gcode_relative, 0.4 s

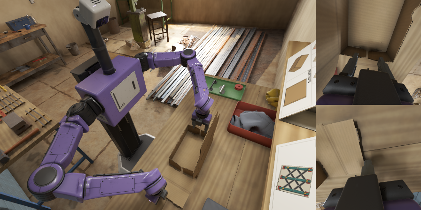R 475 -308 27, 0 0 -100, -2 -100 0, 0. L 521 100 80, -1 0 -100, -100 3 1, 60. Base. Camera 650 -418 815, -44 56 -71, 85 51 -13

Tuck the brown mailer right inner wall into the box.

T1 G91 G1 X0.0 Y19.2 Z26.6 A15.3 B-0.2 C-0.3 S0.3
T2 G91 G1 X0.0 Y0.0 Z0.0 A0.0 B0.0 C0.0 S59.9
